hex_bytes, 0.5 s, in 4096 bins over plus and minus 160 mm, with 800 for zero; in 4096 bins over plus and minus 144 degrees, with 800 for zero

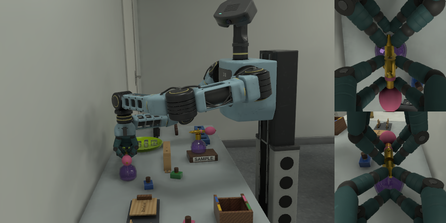R -187 445 1276, 10 38 -92, -99 0 -11, 2, tips 18 -9 130, 19 9 130, -19 5 130, -19 -5 129. L -178 426 1219, 0 100 0, 99 0 13, 9, tips 18 12 130, 19 -13 130, -19 -12 130, -19 12 130. Base. Camera 531, -1 21 98, 100 4 0

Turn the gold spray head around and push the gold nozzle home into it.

8237F784B7F37F1805FFF8008008008008008008008008008008008008218017FE800800800FFF800800800800800800800800800800800800800800800
